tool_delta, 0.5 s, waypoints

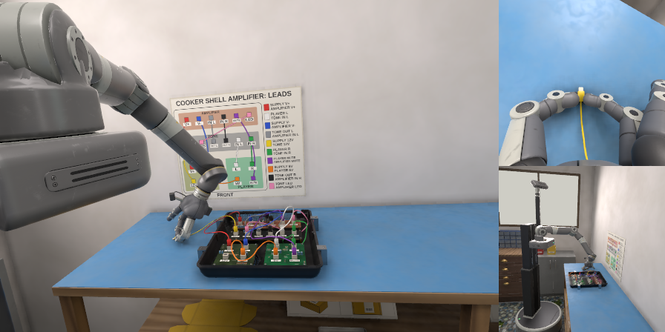R -301 429 940, -56 82 -9, -29 -10 95, 5, tips 0 -17 158, 30 120 161, 0 12 159, -30 121 160. Base. Camera 437, -2 19 98, 100 8 0

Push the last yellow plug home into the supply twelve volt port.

R510502485500500500495t500504498i500491507m500494498r500488509 B500500501
